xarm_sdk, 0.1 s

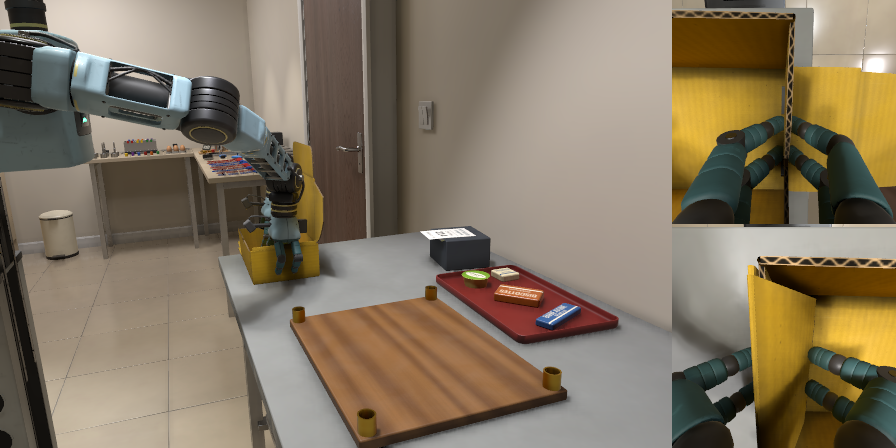R 491 -35 18, -7 0 -100, 3 100 0, 42, tips 19 -29 113, 19 29 113, -19 28 112, -19 -28 112. L 509 183 21, -19 1 -98, 5 100 0, 0, tips 19 8 130, 19 -5 130, -19 -5 130, -19 8 130. Base. Camera 236 -1130 401, 32 92 -24, 94 -34 -4
right.set_servo_cartesian([490.6, -34.6, 18.3, 180.0, -3.9, 178.5])
right.set_gripper_position(316)
right.move_thumb(18.6, -28.8, 113.0)
right.move_index(18.6, 29.0, 113.1)
right.move_middle(-18.6, 27.8, 112.0)
right.move_ring(-18.6, -27.8, 112.1)
left.set_servo_cartesian([508.5, 182.7, 21.0, 179.7, -11.0, 177.0])
left.set_gripper_position(0)
left.move_thumb(18.6, 8.2, 129.6)
left.move_index(18.6, -5.0, 129.9)
left.move_middle(-18.6, -4.8, 130.1)
left.move_ring(-18.6, 7.6, 130.2)
base.move(0.0, 0.0, 0.0)

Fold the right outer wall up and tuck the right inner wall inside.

right.set_servo_cartesian([492.0, -34.6, 16.6, 180.1, -4.0, 178.5])
right.set_gripper_position(298)
right.move_thumb(18.6, -25.8, 110.0)
right.move_index(18.6, 29.9, 113.0)
right.move_ring(-18.6, -24.8, 109.1)
left.set_servo_cartesian([504.8, 183.9, 8.5, 179.9, -12.7, 176.9])
left.move_thumb(18.3, -6.3, 122.5)
left.move_index(18.6, 16.6, 117.2)
left.move_middle(-18.6, 19.8, 115.9)
left.move_ring(-18.6, -18.3, 116.3)
